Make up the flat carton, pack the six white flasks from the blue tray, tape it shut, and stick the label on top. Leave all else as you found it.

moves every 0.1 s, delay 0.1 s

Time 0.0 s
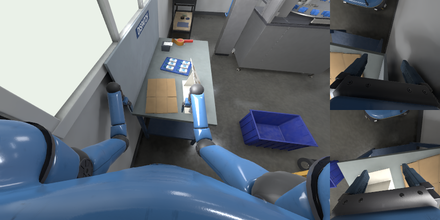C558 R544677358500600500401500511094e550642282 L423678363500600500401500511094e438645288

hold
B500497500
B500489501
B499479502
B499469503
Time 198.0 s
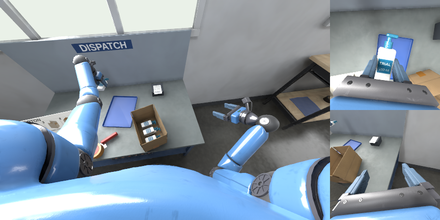C558 R581642341454557568583500556093e564652251 L377656406501598519600500492043e411605323

hold
hold
L515500490501505500500
L529501480502510501500
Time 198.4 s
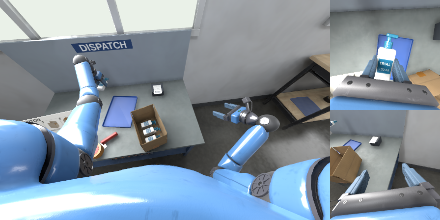C558 R581642341454557568583500556093e564652251 L378656406501598520600500491043e413609321

L536503473503512501500
L540501469503513501500
L542501466503514501500
L542502465503514501500
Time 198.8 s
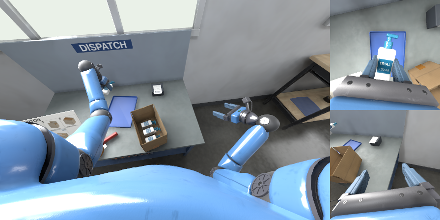C558 R581642341454557568583500556093e564652251 L392657395503597524597503475043e420625312

L542503465503514501500
L543503466503514501500
L544502467504514501500
L544501467505514501500
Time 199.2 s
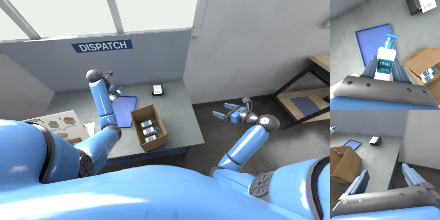C558 R581642341454557568583500556093e564652251 L410658380506596528589507456043e430639297

L544501467505515501500
L543500466505515502500
L542500466505514502500
L542500465504514502500
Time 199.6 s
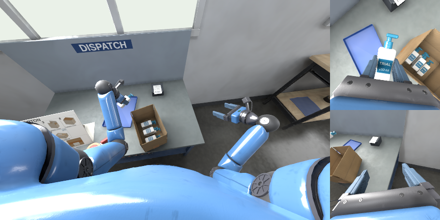C558 R581642341454557568583500556093e564652251 L429658366510593534577514438043e439648281

L543500465503514501500
L543502464502514501500
L543505464501515501500
L542508464499515500500
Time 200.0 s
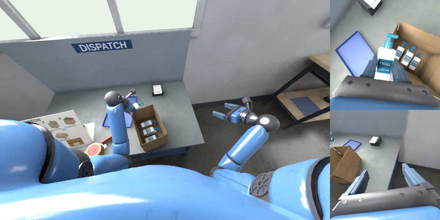C558 R581642341454557568583500556093e564652251 L450659349515592536561521423043e446653261

L542510464497515500500
L541512464496516500500
L533511470496513500500
L517506484498507499500
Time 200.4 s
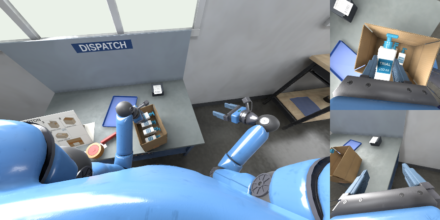C558 R581642341454557568583500556093e564652251 L466663335521593530544518412043e446653252

hold
hold
hold
L499523494493499502500
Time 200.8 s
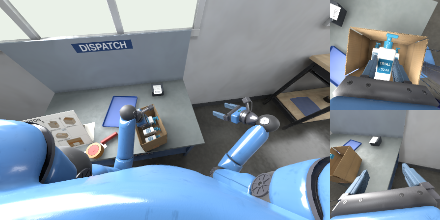C558 R581642341454557568583500556093e564652251 L470664331524593527538516409043e446653249

L499546488487498504500
L501553486488499504500
L504551485491500503500
L505551484494500502500
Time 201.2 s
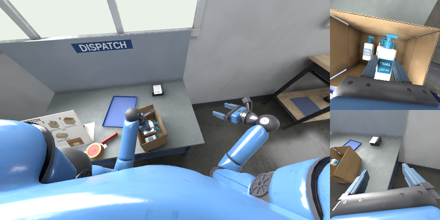C558 R581642341454557568583500556093e564652251 L470680327519597514539505408043e445653246

L506549484497500501500
L505547486
L503542490
L501529495
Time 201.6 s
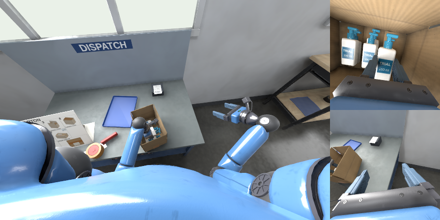C558 R581642341454557568583500556093e564652251 L472703321517598507539500408043e443653239

L501515499500500499514
L500506500500500500511
hold
hold
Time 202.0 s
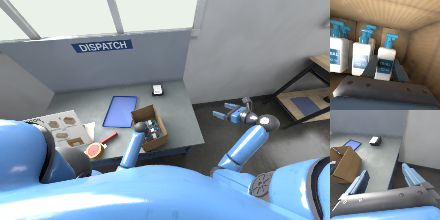C558 R581642341454557568583500556093e564652251 L473712319517598507539500408043e443652238

hold
hold
L500497500
L500487501
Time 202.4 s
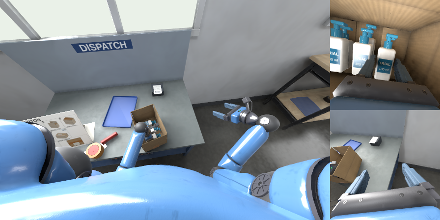C558 R581642341454557568583500556093e564652251 L473711319517598508539500408054e443652238

L500475502
L497462508
L494454513
L494450515501500499500
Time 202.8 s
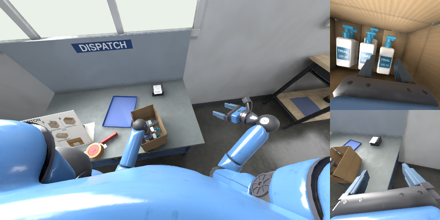C558 R581642341454557568583500556093e564652251 L472698322517598508539501408054e444653242

L495449515503500499500
L495448515508500498500
L496449514512500497460
L498455509513500496460
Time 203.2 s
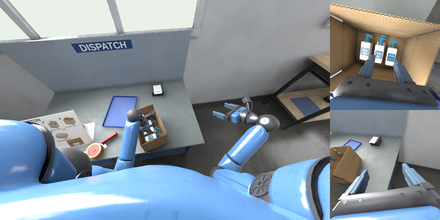C558 R581642341454557568583500556093e564652251 L469676328520597517539508408054e446653247

L500464505512500496460
L501480502507500498460
L501494501503500500465
hold
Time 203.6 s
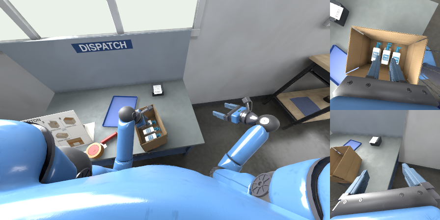C558 R581642342454557568583500556093e564652252 L469663330524593530540519410021e446653247

hold
hold
hold
hold
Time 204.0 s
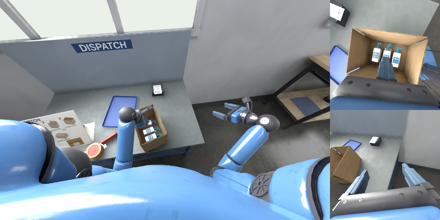C558 R581642341454557568583500556093e564652251 L469663330523592530540519410000e445653247

hold
hold
B499500509
B498501525
B496501541
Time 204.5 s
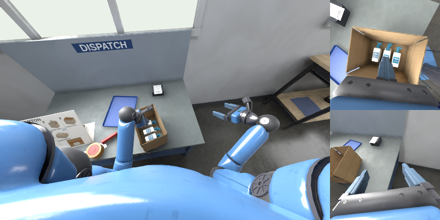C558 R581642341454557568583500556093e563652252 L469663330523592530540519410000e445653246

B495501553
B495501561
B495501564
L500499500 B494501562
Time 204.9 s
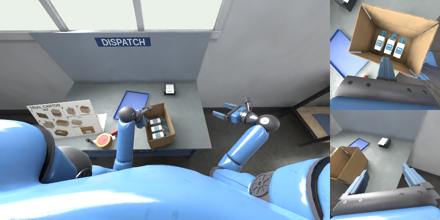C558 R581642341454557568583500556093e564652251 L469663330523592530540519410000e446653247

B495501555
B497501543
L500500500 B498501527
B499500511
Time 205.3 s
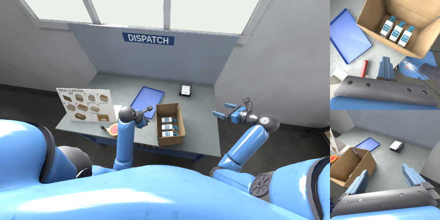C558 R581642342454557568583500556093e564652252 L469663330523592530540519410000e446653247

hold
hold
hold
hold
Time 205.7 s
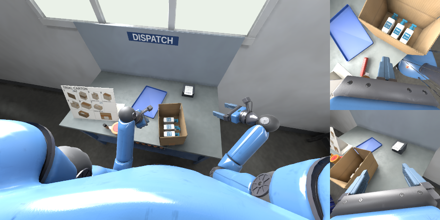C558 R581642341454557568583500556093e564652251 L469663330523592530540519410000e445653247

hold
R479507501498492491500 L503499501504514506500
R459515503496484482500 L507499502507528512500
R452518503496482480500 L508499503508533513500
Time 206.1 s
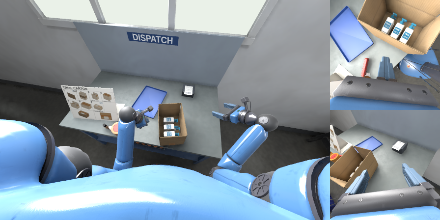C558 R578643342454560565580496560093e563652252 L470663331522592531531523408000e446653247

R453518502496482480500 L508500503508533513500
R454518502496482480500 L508500502508533513500
R454517502496482480500 L509500501508534513500
R455516502496481480500 L509500502508533514500
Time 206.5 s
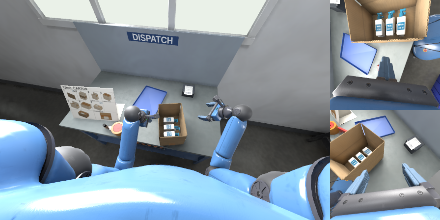C558 R557651343460578549556479580093e558652253 L474663332519593532478535409000e446653249

R455515502496481480500 L509500503508533513500
R456516503496482480500 L509500503508533513500
R457519503496483480500 L508501503508533513500
R458521503496483481500 L508500503508533514500
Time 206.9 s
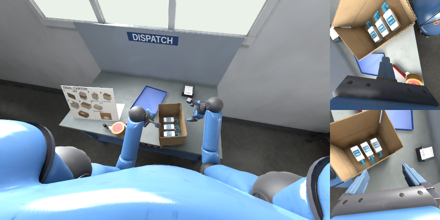C558 R537659344475591534523472593093e553651259 L477663333517593534430535438000e446653250

R461521501496483482500 L509500502508534514500
R477513500498489489500 L509499502508533513500
R493504500 L509499502508533513500
L509498503508533514500
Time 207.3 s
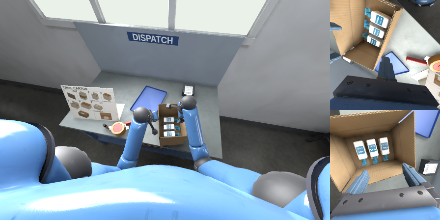C558 R522667345492596525494474596093e546650263 L482663334515592537404522485000e446653251

L510498503508533514500
L510497502508533514500
L509497502508533514500
L509498503508533514500
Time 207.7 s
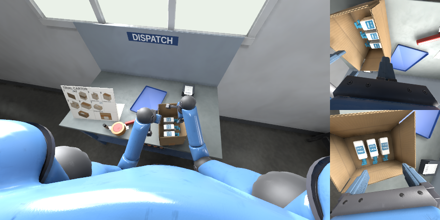C558 R522667345492596525494474596093e546650263 L485662335516590540407500536000e446653252

L509499502508533514500
L510500502508533514500
L510501502508533514500
L510502502508533514500
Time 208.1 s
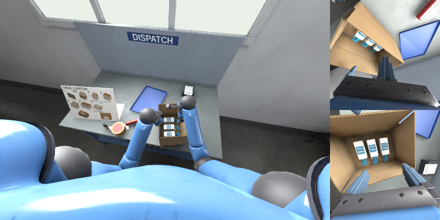C558 R522667345492596525495474596093e546650263 L490662336518589543439476575000e447653252

L510504502508533514500
L509506502508533514500
L509507502508533514500
L510508502508533514500
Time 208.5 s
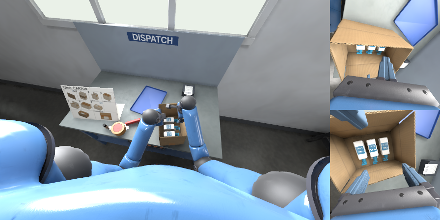C558 R522667345492596525495474596093e546650263 L494664337521587544489457590000e447653252

L510508502508531512500
L506505501505519507500
L501501500502506503500
hold
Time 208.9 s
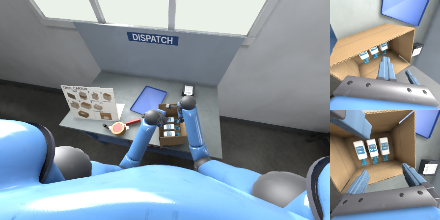C558 R522667345492596525495474596093e546650263 L498667338524587544533450580000e447653252

L500500499
R500502499499500500500 L500502499
R501513499494500500500 L499513499
R502525499490500499500 L498525498500499499500
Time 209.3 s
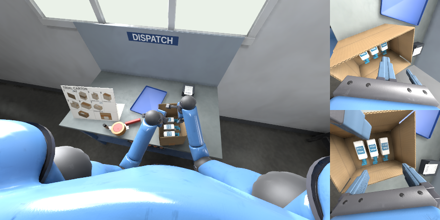C558 R522667345492597525495475597093e546650263 L498667338524587544534450580000e447653252

R503528500489500499500 L496528498
R505523500490499500500 L493524499
R511513500 L488514499
R518505501499500500500 L483505498
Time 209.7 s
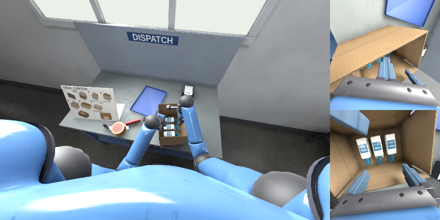C558 R523678345492599509494490599093e546649267 L496678337524586544533450580000e444653246

R520502500 L481501498
R516499500 L483499498
R499492500503500500500 L500492500
R482483500506500500500 L518483501
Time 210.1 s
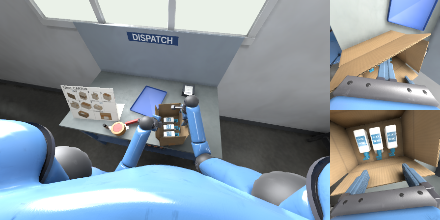C558 R530679345492599509494490599093e548649266 L488679337524586544533450580000e442653243

R476474500509500500500 L524472500
R478469502510500500500 L523468495
R483480511504500500500 L519479479
R487494521497500500500 L515492462
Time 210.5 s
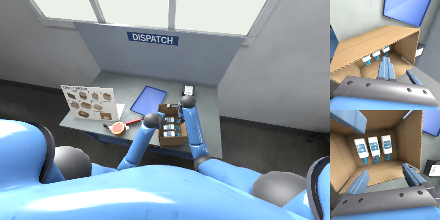C558 R522669345492598521494479598093e546649265 L497669336524586544533450580000e445653249

R489501527494500500500 L513499455
R490502527493500500500 L512500455
R490502527493500500500 L512501455
R491503526494500499500 L512502456
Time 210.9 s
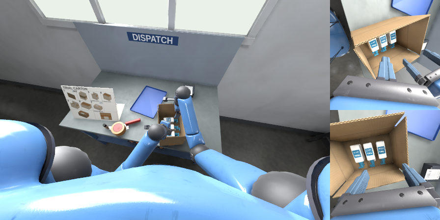C558 R517669356492599513494486599093e542644278 L503667318524586545533450580000e438653243

R493505520494500499500 L511508464
R494509513495500500500 L508517475
R497514504495500500500 L504527490
R500517494496500500500 L501533504
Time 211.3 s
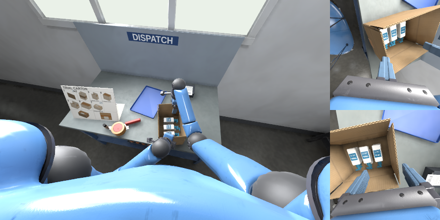C558 R513671365493600504494496600093e539637290 L508671303524586545533450580000e429651242

R501512485 L499523516
R501506479501500500500 L499510522
R501505477 L499508523
R502508476 L499512523
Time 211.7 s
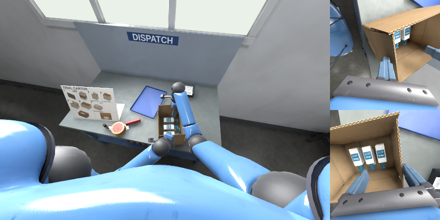C558 R514677360493600501494499600094e540640285 L508681308524586544533450580000e430651240

R501512476 L499516522
R501515477 L499519519
R501520478498500500500 L499520515
R501524480 L499520511
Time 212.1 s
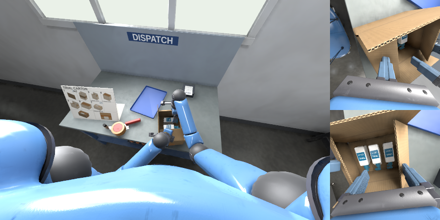C558 R514681350493600502494498600094e542645276 L507687318524586544533450580000e434652240

R501527483498500500500 L500518507
R501528487 L500516505
R500525492 L500510503
R500519495 L500502500
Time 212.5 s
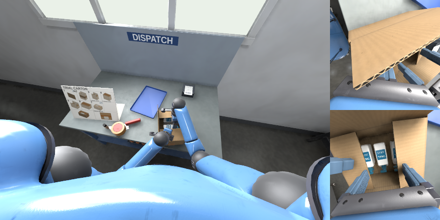C558 R515691343493600501494499600094e543648269 L507694321524586544533450580000e435652241

R500511498 L500488492497496498500
L499475483494491495500
L497474486489484491500
L495481493484477487500
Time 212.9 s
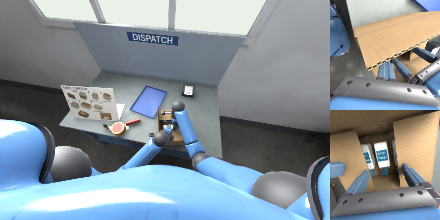C558 R515696342494600500494499600094e544649267 L507689317524587542526452584000e434652240

L495484497482473485500
L495484498482472484500
L496484498481473484500
L496485498481473485500
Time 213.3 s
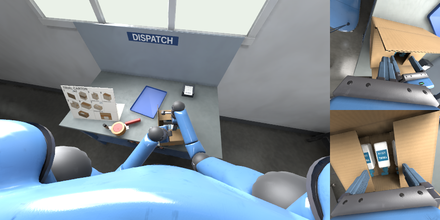C558 R514696342494600500494499600093e544649267 L504680315532591528476479595000e438652240

L495485500481473486500
L495486501481474486500
L496487502480474485500
L495488503480474485500
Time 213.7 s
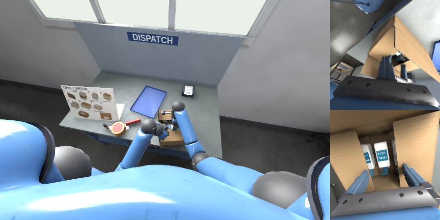C558 R515696342494600500494499600093e544649267 L502675315542589518443510581000e440653241

L494488505480474486500
L493489506479474487500
L491490508478474487500
L490490509478475487500
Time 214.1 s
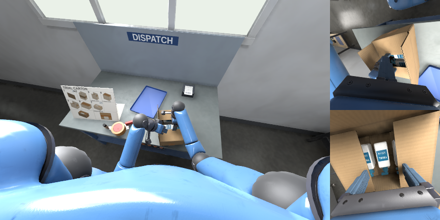C558 R515696342494600500494499600093e544649267 L500669317555583510423546544000e443653242

L489490509478475487500
L487491509477475488500
L485493509476476488500
L484494510476476489500
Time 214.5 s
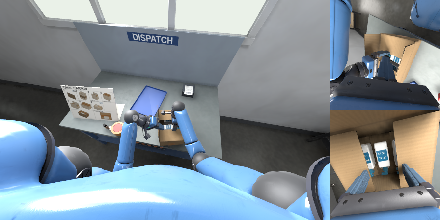C558 R515696342494600500494499600093e544649267 L495665321568573507427568494000e445653244

L484495510475476489500
L484497511475476489500
L485500511475477490500
L486503511474477490500
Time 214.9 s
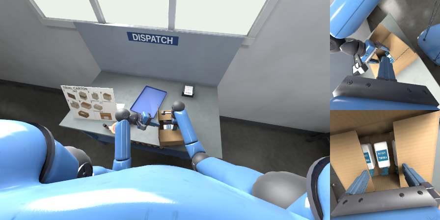C558 R515696342494600500494499600093e544649267 L487663325577563508451567444000e446653246

L487507511474477490500
L487510512474477490500
L489514512475477491500
L491517513475477491500
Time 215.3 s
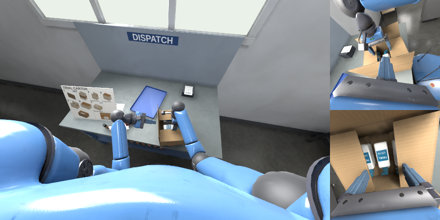C558 R515696342494600500494499600093e544649267 L481666330583554512486542410000e447653247

L491520512474476490500
L492521511476478491500
L495513506486487495500
L498504501495495499500
